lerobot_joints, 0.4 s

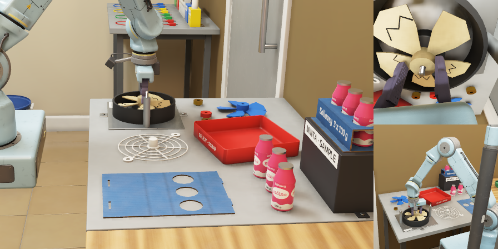R joints -29 37 8 112 -19 36 34, 446 271 57, -1 0 -100, 0 100 0, 44. Torso joints 516. Base. Camera 319 -1387 572, 14 93 -34, 99 -14 4
{"j1.pos": -28.9, "j2.pos": 37.3, "j3.pos": 8.2, "j4.pos": 112.3, "j5.pos": -18.6, "j6.pos": 36.2, "j7.pos": 34.0, "grip.pos": 61, "t1.pos": 516.1, "forward.pos": 0.0, "left.pos": 0.0, "turn_left.pos": 0.0}

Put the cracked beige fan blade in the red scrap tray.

{"j1.pos": -28.9, "j2.pos": 37.4, "j3.pos": 8.2, "j4.pos": 112.3, "j5.pos": -18.6, "j6.pos": 36.2, "j7.pos": 34.0, "grip.pos": 39, "t1.pos": 516.1, "forward.pos": 0.0, "left.pos": -0.1, "turn_left.pos": 0.0}
